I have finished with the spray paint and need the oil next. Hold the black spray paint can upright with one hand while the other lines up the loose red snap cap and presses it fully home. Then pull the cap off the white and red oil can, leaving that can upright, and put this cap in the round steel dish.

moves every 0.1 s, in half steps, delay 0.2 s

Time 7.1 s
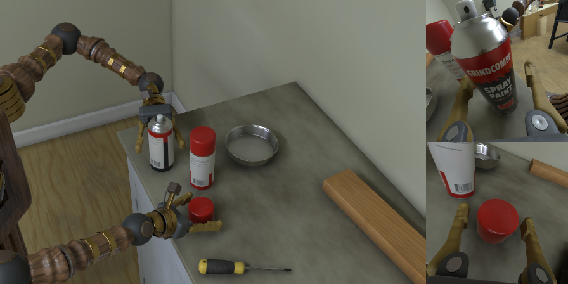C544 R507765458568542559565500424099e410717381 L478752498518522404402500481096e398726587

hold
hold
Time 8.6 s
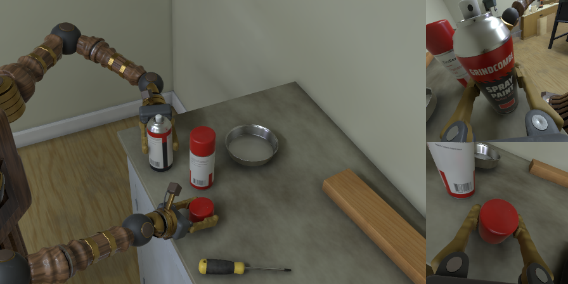C544 R507766458568542560565501424059e410717381 L478752498518522404402500481064e398726587

R472506509
hold
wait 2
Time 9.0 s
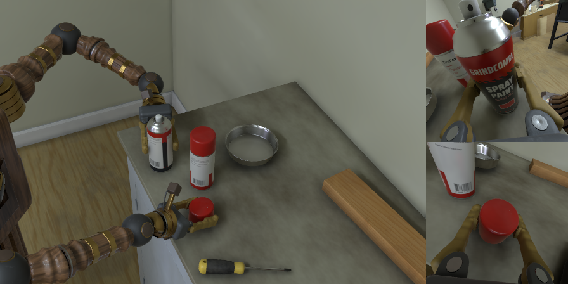C544 R507766458568542560565501424059e410717381 L478752498518522404402500481064e398726587

hold
R475500506
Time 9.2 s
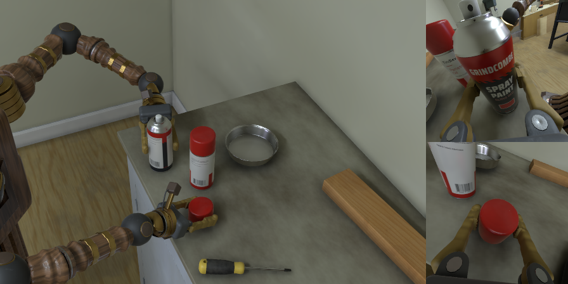C544 R507766458568542559565501424059e410718381 L478752498518522404402500481064e398726587

R472492506
R468476511
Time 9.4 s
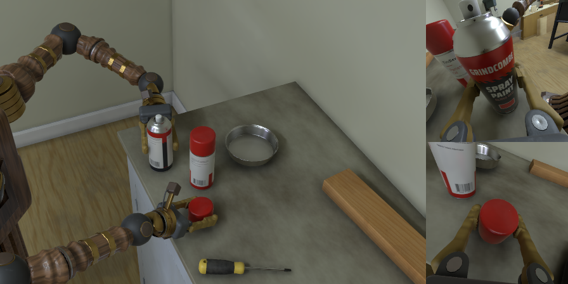C544 R507766458568542559565501424059e410718381 L478752498518522404402500481064e398726587

R461460515499498501500
R448440525
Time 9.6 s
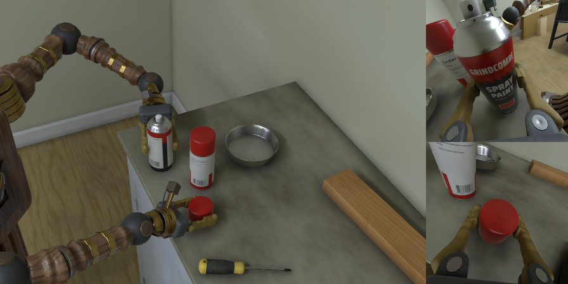C544 R507764458568542559565501424059e410717381 L478752498518522404402500481064e398726587

R436424533499496501500
R423412540500494500500
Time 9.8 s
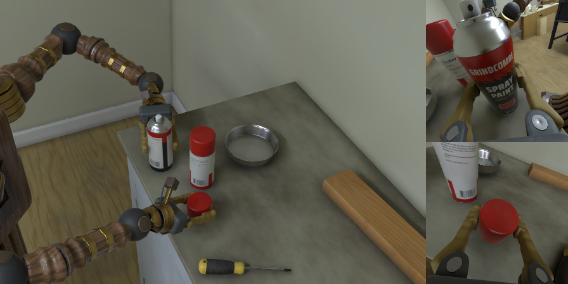C544 R506760459568542560566501425059e410715380 L478752498518522404402500481064e398726587

R418404549500492500500
R415402557500490500500
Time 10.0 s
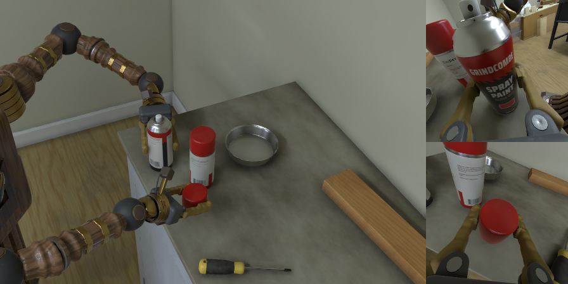C544 R502754461568543560566501425059e409711379 L478752498518522404402500481064e398726587

R418402563500490500500
R422402570500490500500e484424534
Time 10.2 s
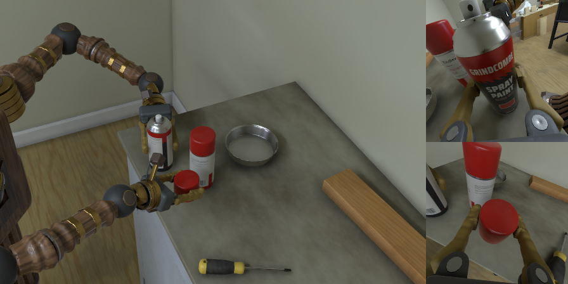C544 R497745465567542561567500426059e408706377 L478752498518522404402500481064e398726587

R428402575499490501500e484430543
R434404584499488501500
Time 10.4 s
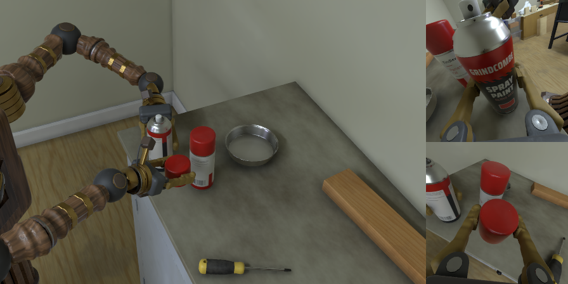C544 R491737469565542563569500428059e406699378 L478752498518522404402500481064e398726587

R441408593499484499500
R449420603500480497500
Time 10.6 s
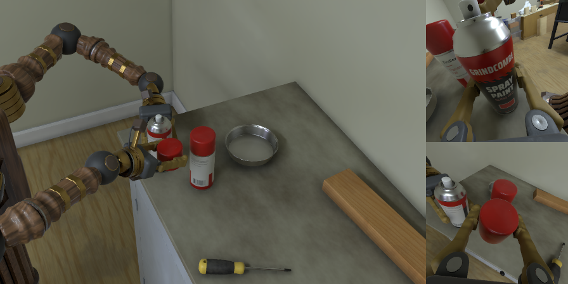C544 R487728475563542565571500430059e404693380 L478752498518522404402500481064e398726587

R457434609501478499500
R466460608503476500500
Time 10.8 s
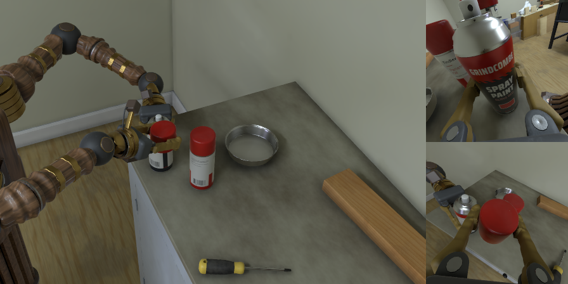C544 R483721483561543567574500433059e402686385 L478752498518522404402500481064e398726587

R474484600503476500500
R479514580501480499500
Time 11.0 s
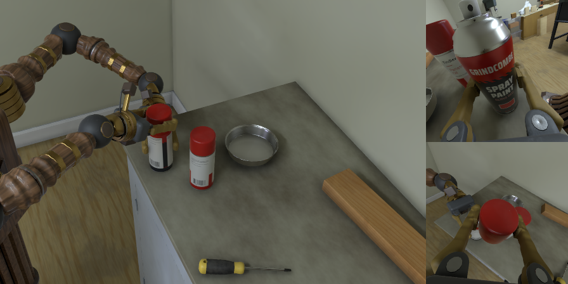C544 R480716492556543571578499438059e403685391 L478752498518522404402500481064e398726587

R484534557501486499500
R488546533501492499500
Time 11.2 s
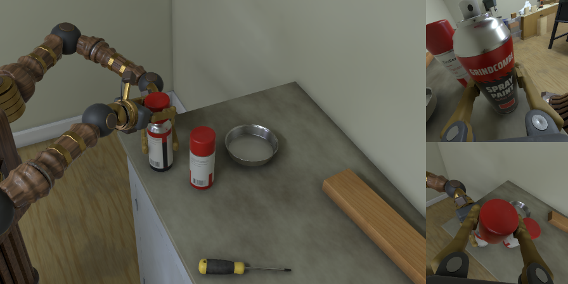C544 R479715500551542575582500443059e405689396 L478752498518522404402500481064e398726587

R490548516
R492540506
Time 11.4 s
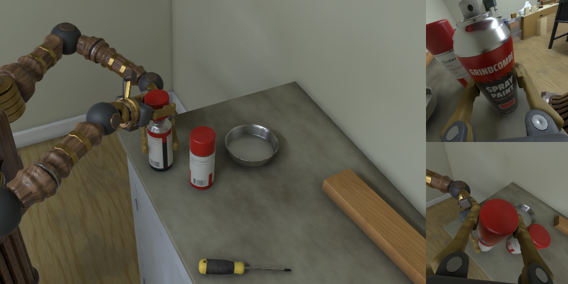C544 R478718504548542577585500447059e407693399 L478752498518522404402500481064e398726587

R492530503
R490516502500500500504
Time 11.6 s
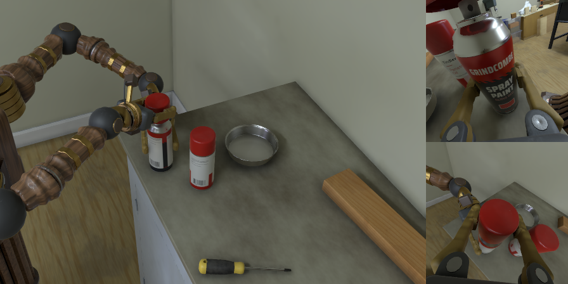C544 R478722505548542577585500448060e408696400 L478752498518522404402500481064e398726587

hold
hold
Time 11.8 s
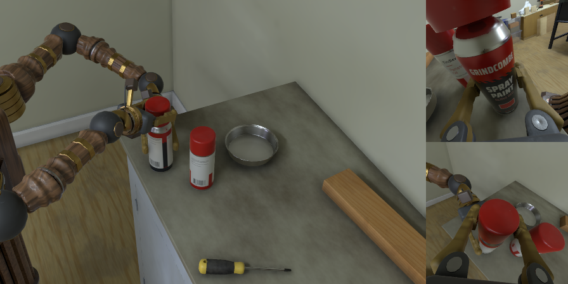C544 R478725505547542578585500448062e408697401 L478752498518522404402500481064e398726587

R492498500500500500490
hold
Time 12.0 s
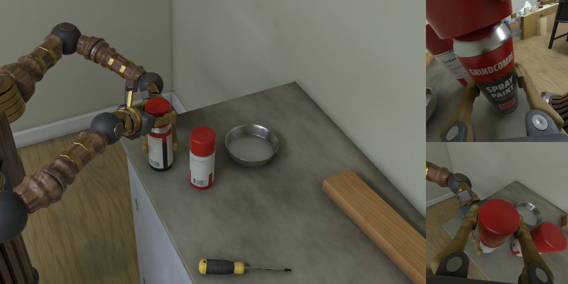C544 R478725506547542578585500448063e408697401 L478752498518522404402500481064e398726587

hold
hold
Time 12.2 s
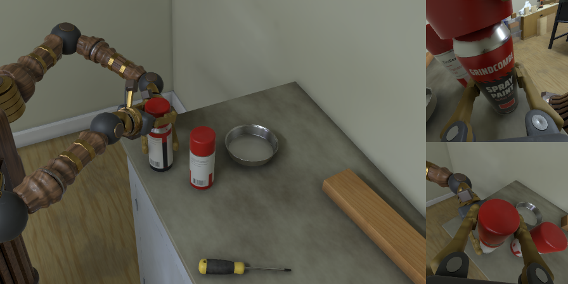C544 R478725506547542578585501448063e408697400 L478752498518522404402500481064e398726587

hold
hold
R492498500
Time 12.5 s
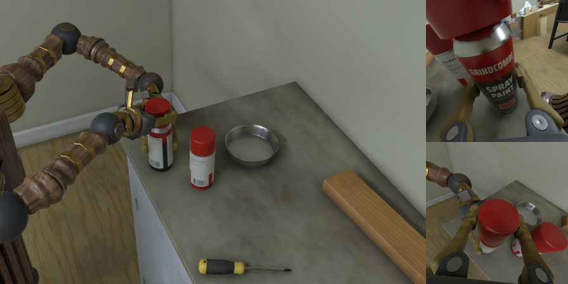C544 R478725506547542578585501448064e408698400 L478752498518522404402500481064e398726587

R493498499
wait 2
R493498499
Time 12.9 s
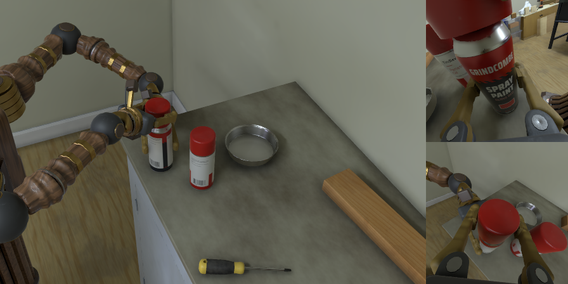C544 R478725505547542578586501448064e408698400 L478752498518522404402500481064e398726587

hold
hold
hold
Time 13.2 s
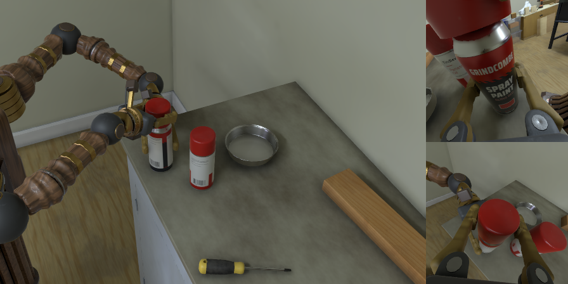C544 R478725505547542578586501448064e408698400 L478752498518522404402500481064e398726587

R492500500
R492506500
R492510500
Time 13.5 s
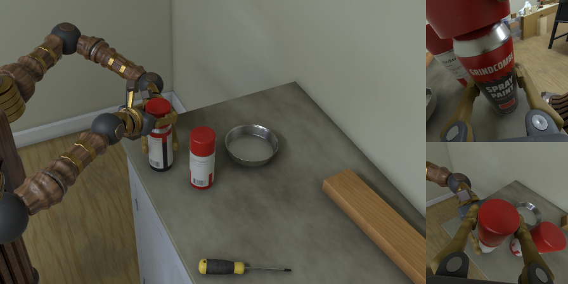C544 R478725505547542578585501448064e408698400 L478752498518522404402500481064e398726587

R492512500
R492512500
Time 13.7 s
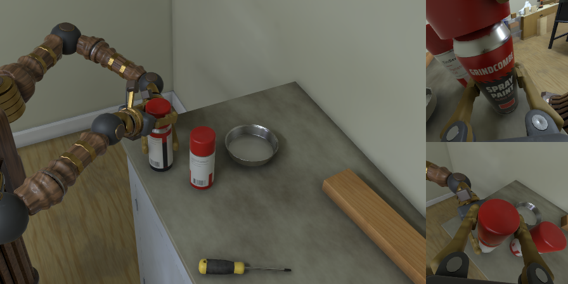C544 R478725505547542578585501448064e408698400 L478752498518522404402500481064e398726587

R492514500
R489512500
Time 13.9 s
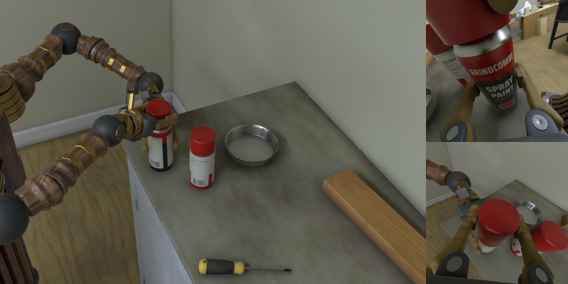C544 R478727505547542578585501448064e409699400 L478752498518522404402500481064e398726587

R489512500
R492508500
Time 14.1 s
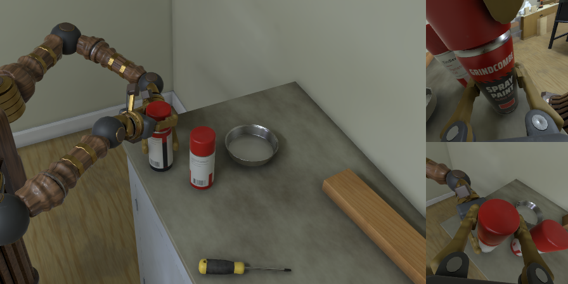C544 R479728505547542578585501448064e409699400 L478752498518522404402500481064e398726587

R492512500
R492514500
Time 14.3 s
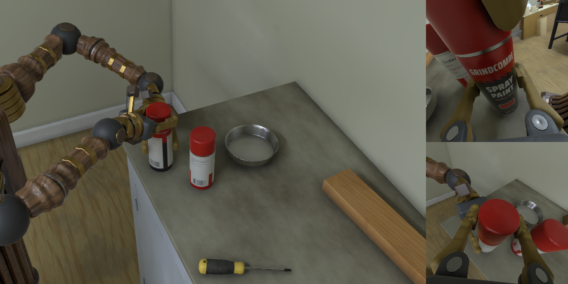C544 R478728505547541578586500448064e409699400 L478752498518522404402500481064e398726587

R490518502
R490520502
R490524502
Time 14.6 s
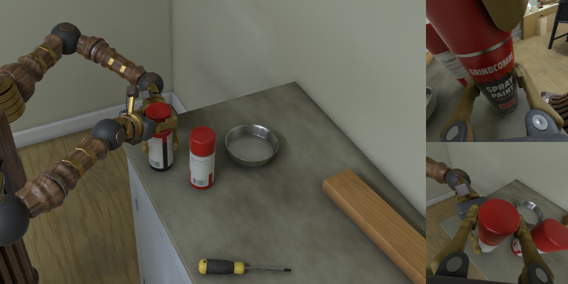C544 R478729505547541578586500448064e409699400 L478752498518522404402499481064e398725587

R490526502
R490528502
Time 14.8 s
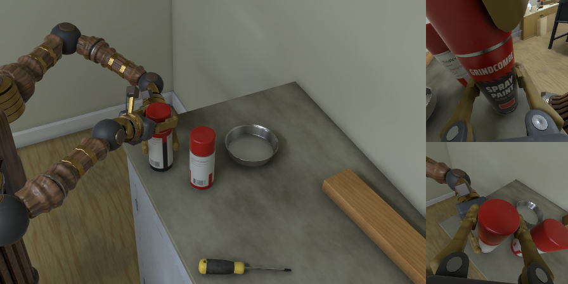C544 R478729505547541578586500448064e409699400 L478752498518522404402499481064e398725587

R490530502
R493500502500500500500 L499498501500500500500
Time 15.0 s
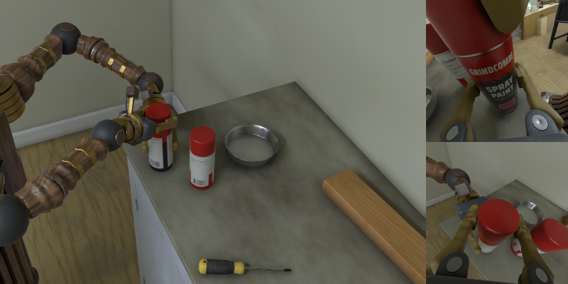C544 R478729505547540578585500448064e409699400 L478752498518522404402500481064e398725587

R492500500499500501500
hold
hold
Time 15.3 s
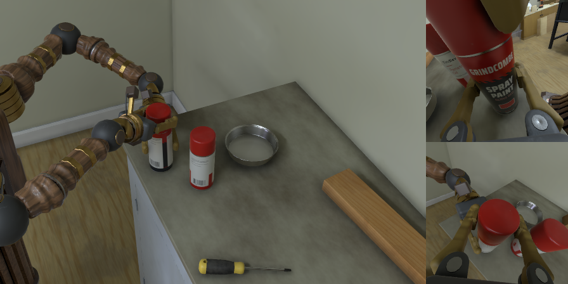C544 R478729505547540578586500448064e409699400 L478752498518522404402500481064e398725587

L497498500
hold
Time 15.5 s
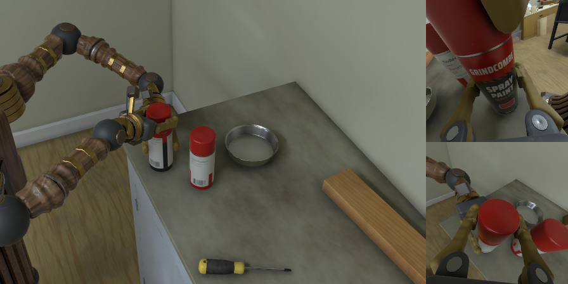C544 R479729505547541578586500448064e409699400 L478752498518522404402499481064e398726587

hold
R489496500497502500500
R490494502
R490490502
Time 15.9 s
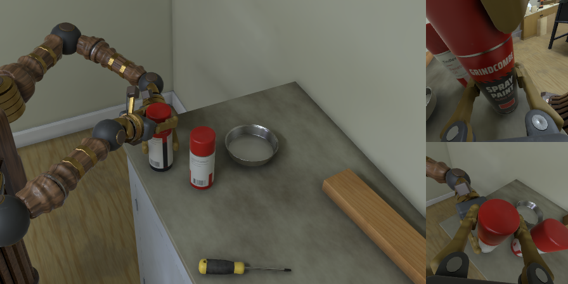C544 R479729505547541578586500448064e409699400 L478752498518522404402499481064e398726587

R490486502
R489482500
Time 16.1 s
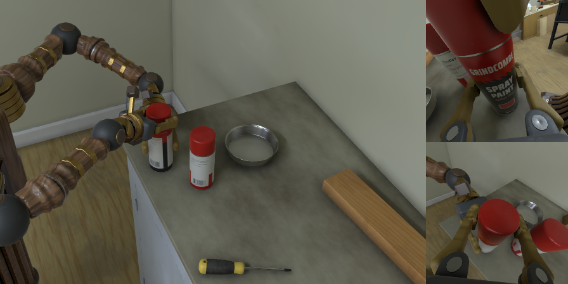C544 R479729505547541578585500448064e409699400 L478752498518522404402499481064e398726587

R489498500 L494498500500500500500
hold
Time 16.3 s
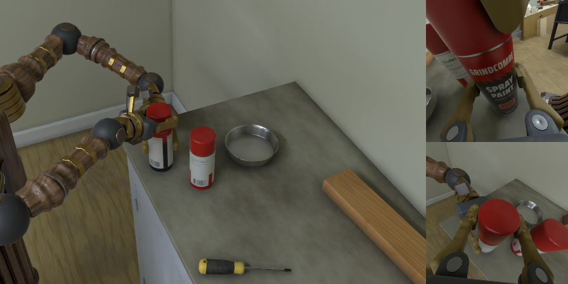C544 R479729505547542578585500448064e409699400 L478752498518521404402499481064e398726587

hold
hold
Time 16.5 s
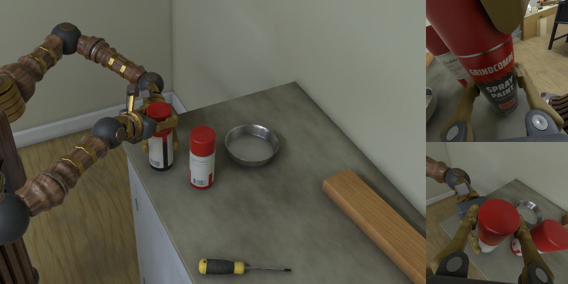C544 R479728505547542578585500448064e409699400 L478751498518521404402499481064e398726587

hold
hold
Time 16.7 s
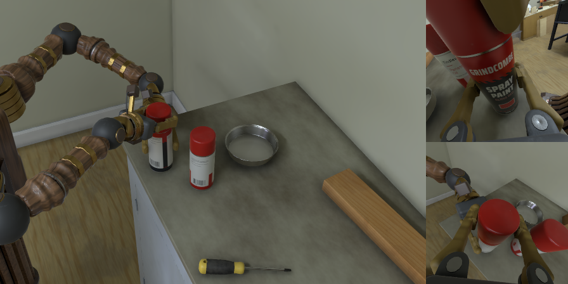C544 R479729505547542577585500448064e409699400 L478752498518521404402499481064e398726587

hold
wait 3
R490498502500500500517 L497498500500500500536
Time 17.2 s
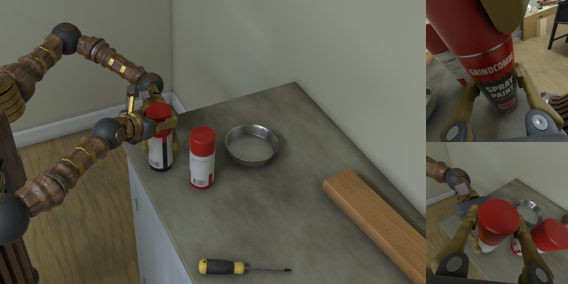C544 R479729505547542577585500448064e409699400 L478752498518521404402499481064e398726587

hold
hold
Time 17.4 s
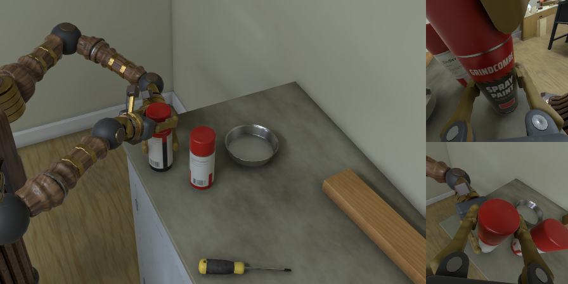C544 R479729505547542577585500448064e409699400 L478752498518521404402499481064e398726587

hold
hold
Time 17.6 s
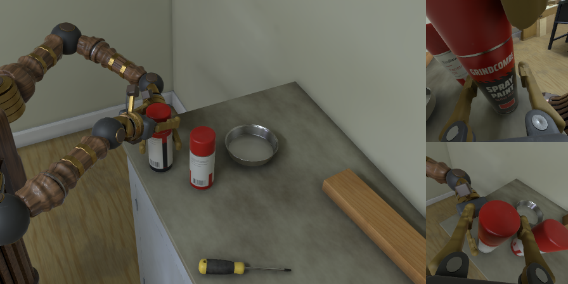C544 R478728505547542578586500448081e409699400 L478752498518521404402499481089e398725587

hold
R490498499 L496496502
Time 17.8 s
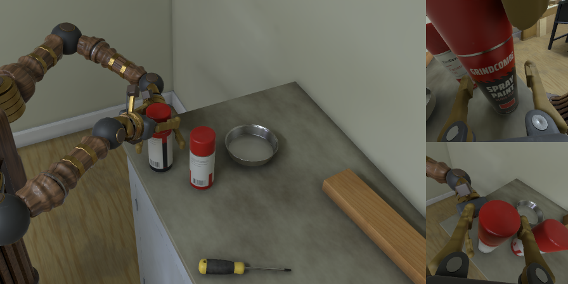C544 R478729505547542578586500448081e409699400 L478752498518521404402499481100e398725587

R487496493 L495494511
R483492486 L492492523
R475484474 L490488543
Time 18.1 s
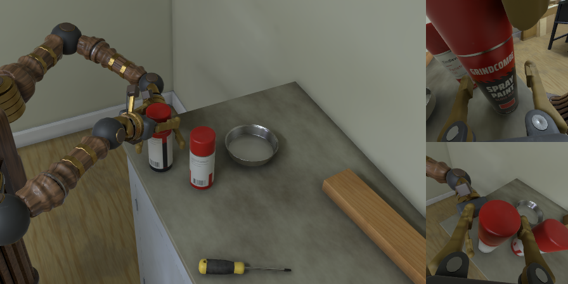C544 R478729505547542578586500448081e409699400 L478752498518521404402499481100e398725587

R468478464 L486482561501500499500
R461472451 L486470578506500500500
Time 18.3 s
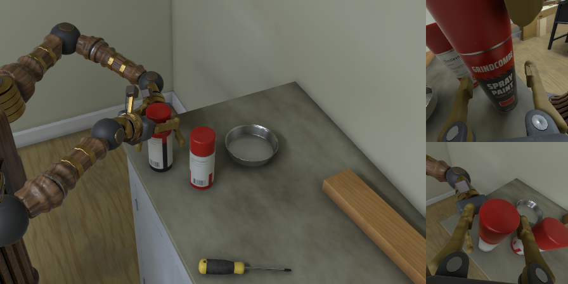C544 R478728504547542578585500448081e409699399 L477751500518521404402499481100e398726587

R455468443 L491456585510502501500
R456474439503500497500 L503432581517504502500
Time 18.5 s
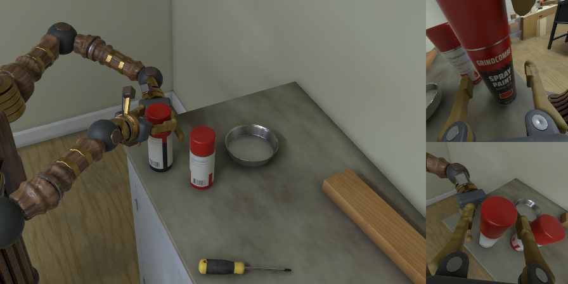C544 R476727501547542578585500448081e408696396 L476750505518522404402499481100e395726588

R465484439507498496507 L517414569526506505495
R480506440513496493500e507558421 L534394549534506505500
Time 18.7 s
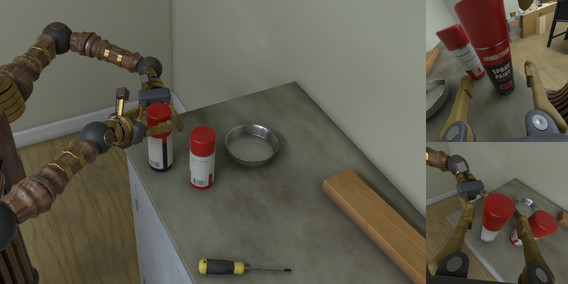C544 R473724496547542578585500448081e406693391 L476746512518525405402500482100e391727589

R494524442518494490511e515592423 L546384530540504508491
R509546447524496487500e519624427 L558382506543498507500
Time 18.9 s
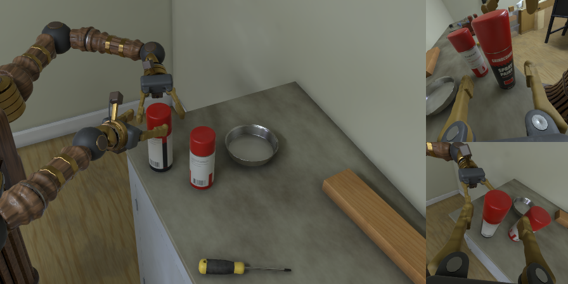C544 R471723491547540579586500449088e404690385 L478740517516532406401500483095e391726589

R520562453527498487503e520644442 L566386486545492507500
R532572461527504487500e517646461 L570398462545486507500
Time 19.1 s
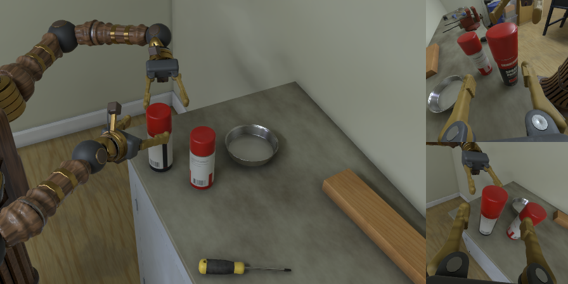C544 R472724486547534582587500450098e405694379 L482731520514542410401500485090e396724588

R543576469524508487500e512646484 L569414442543482507500
R549580478520516488500e506656506 L565442421543480507500
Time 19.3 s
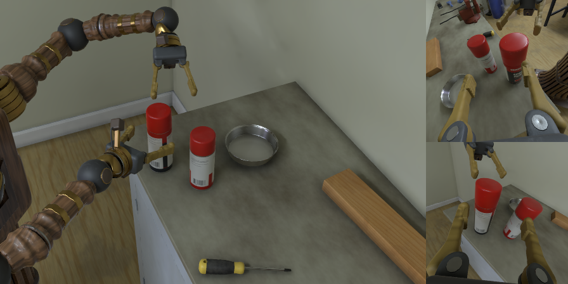C544 R475729481548526584587500451100e406704373 L487722519515553417402500483090e405720584

R552580486517522491500e501652528 L556470410541480509500
R551576493513526493500e494640544 L543498406538480509500
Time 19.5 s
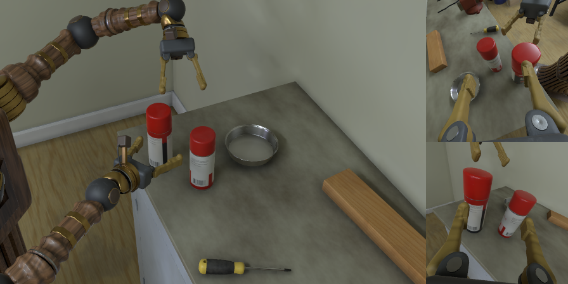C544 R481735478551519584585500448100e407718371 L493715514517563424403499478090e413714580

R548568496508526494500e491614553 L530516413534482508500
R537554499506520497500e493578548 L515524432527488506500
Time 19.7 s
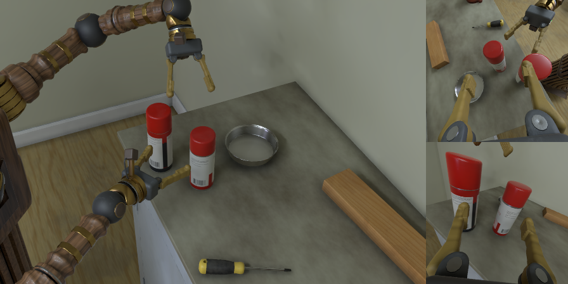C544 R486741476557514581582500443100e407732372 L498713507519572433404500472090e421709574

R523538502504516498500e495546540 L506524453518492504500
R507522504e501518525 L501516473
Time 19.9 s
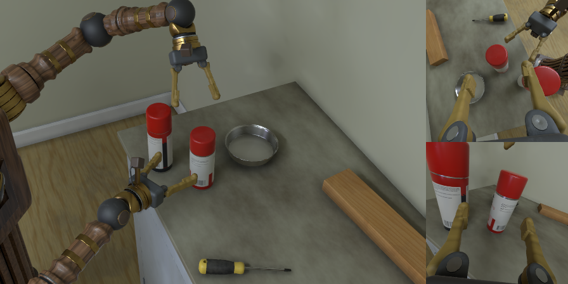C544 R491746476562511577578500437100e406744375 L501715500520579442405500468090e426704568

R499510504e505496513 L497508489504498501500
L496502496
